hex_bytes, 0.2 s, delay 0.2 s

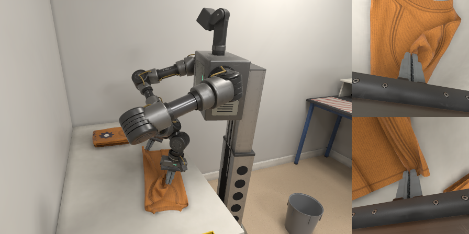R -153 696 1151, -42 91 -7, -89 -42 -15, 2. L -17 664 813, -22 98 -4, -96 -22 -17, 2. Base. Camera 730, 1 39 92, 100 -2 0

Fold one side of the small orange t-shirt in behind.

7FD7DE8217BE806805F588037B686E7E2805800F4F800800800
